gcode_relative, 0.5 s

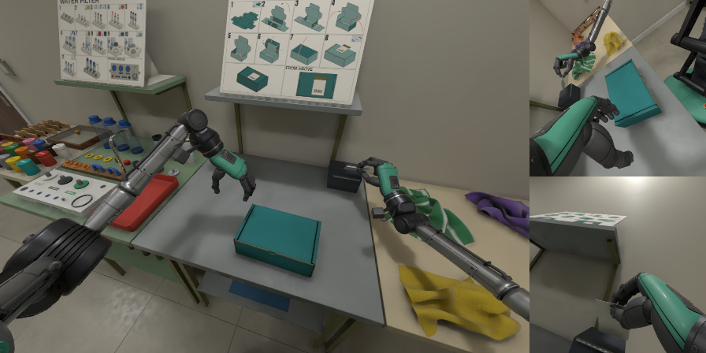R 651 -284 161, 85 39 -36, 44 -11 89, 0, tips 15 41 123, 23 52 125, 6 52 124, -10 42 56, -22 42 51. L 495 133 164, 1 15 -99, 8 99 15, 70, tips 15 -4 124, 21 -90 125, 4 -89 125, -12 -90 122, -28 -91 109. Base. Head 4 38. Camera 102 6 559, 77 6 -64, 7 -100 0

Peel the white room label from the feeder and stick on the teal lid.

T1 G91 G1 X-75.4 Y88.7 Z2.1 A4.3 B-1.1 C-1.9 S0.0
T1 M100 (thumb) 0.1 -3.3 1.5
T1 M100 (middle) -0.6 1.6 0.3
T1 M100 (ring) -0.9 0.8 0.3
T2 G91 G1 X0.0 Y0.0 Z0.0 A0.0 B0.0 C0.0 S70.4
